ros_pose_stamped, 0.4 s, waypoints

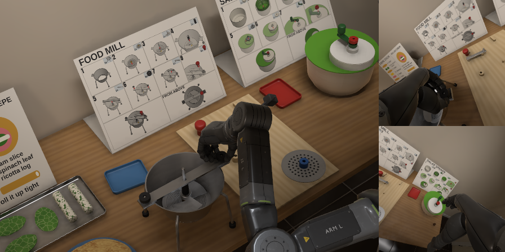R 436 -9 442, 0 0 -100, 100 0 0, 96, tips 15 -12 123, 21 106 124, 4 106 125, -13 107 122, -28 104 102. L 422 488 185, -1 0 -100, -90 -43 1, 20, tips 15 -29 124, 21 -65 126, 4 -62 126, -12 -57 122, -28 -59 109. Base. Camera -566 945 1350, 67 -26 -70, -41 -91 -6
right_pose: {position: {x: 0.4358, y: -0.0090, z: 0.4424}, orientation: {x: 0.707, y: 0.707, z: -0.001, w: 0.000}}
right_gripper: {position: 0.0960}
right_thumb: {thumb_x: 0.0150, thumb_y: -0.0120, thumb_z: 0.1231}
right_index: {index_x: 0.0211, index_y: 0.1056, index_z: 0.1242}
right_middle: {middle_x: 0.0040, middle_y: 0.1062, middle_z: 0.1253}
right_ring: {ring_x: -0.0125, ring_y: 0.1067, ring_z: 0.1216}
right_little: {little_x: -0.0282, little_y: 0.1044, little_z: 0.1022}
left_pose: {position: {x: 0.4221, y: 0.4881, z: 0.1852}, orientation: {x: 0.844, y: -0.536, z: -0.003, w: 0.001}}
left_gripper: {position: 0.0201}
left_thumb: {thumb_x: 0.0152, thumb_y: -0.0287, thumb_z: 0.1244}
left_index: {index_x: 0.0208, index_y: -0.0655, index_z: 0.1260}
left_middle: {middle_x: 0.0036, middle_y: -0.0621, middle_z: 0.1260}
left_ring: {ring_x: -0.0121, ring_y: -0.0574, ring_z: 0.1219}
left_little: {little_x: -0.0280, little_y: -0.0589, little_z: 0.1091}
base: {forward: 0.0000, left: 0.0000, turn_left: 0.000}

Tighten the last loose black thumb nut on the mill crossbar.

right_pose: {position: {x: 0.4358, y: -0.0098, z: 0.4425}, orientation: {x: 0.707, y: 0.707, z: -0.001, w: 0.000}}
left_pose: {position: {x: 0.4224, y: 0.4872, z: 0.1845}, orientation: {x: 0.550, y: -0.835, z: -0.001, w: 0.001}}
left_gripper: {position: 0.0052}
left_thumb: {thumb_x: 0.0163, thumb_y: -0.0409, thumb_z: 0.1214}
left_index: {index_x: 0.0204, index_y: -0.0562, index_z: 0.1227}
left_middle: {middle_x: 0.0041, middle_y: -0.0583, middle_z: 0.1243}
left_ring: {ring_x: -0.0121, ring_y: -0.0587, ring_z: 0.1219}
base: {forward: -0.0001, left: -0.0001, turn_left: 0.000}
